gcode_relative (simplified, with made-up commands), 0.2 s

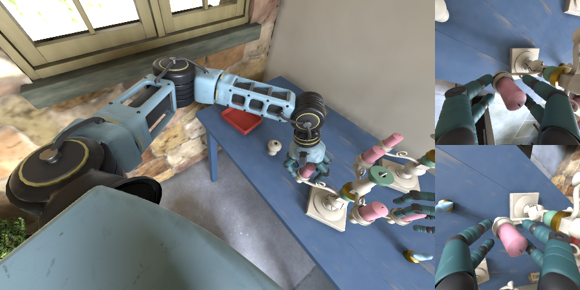R 508 -283 958, -6 37 -93, -14 92 38, 46, tips 19 -31 131, 19 31 131, -19 31 131, -19 -31 131. L 465 -22 959, 6 -36 -93, 15 -92 37, 46, tips 19 31 131, 19 -31 131, -19 -31 131, -19 31 131. Base. Camera 112 43 1422, 46 36 -81, 61 -79 0

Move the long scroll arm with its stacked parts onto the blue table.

T1 G91 G1 X-0.3 Y0.4 Z-10.3 A0.0 B0.0 C0.0 S36.7
T1 M100 (thumb) 0.0 4.7 0.8
T1 M100 (index) 0.0 -4.9 0.6
T1 M100 (middle) 0.0 -5.4 -0.1
T1 M100 (ring) 0.0 4.9 0.6
T2 G91 G1 X-0.3 Y0.2 Z-10.7 A0.0 B0.0 C0.0 S36.2
T2 M100 (thumb) 0.0 -4.2 0.0
T2 M100 (index) 0.0 5.4 0.0
T2 M100 (middle) 0.0 5.4 0.0
T2 M100 (ring) 0.0 -5.4 0.0
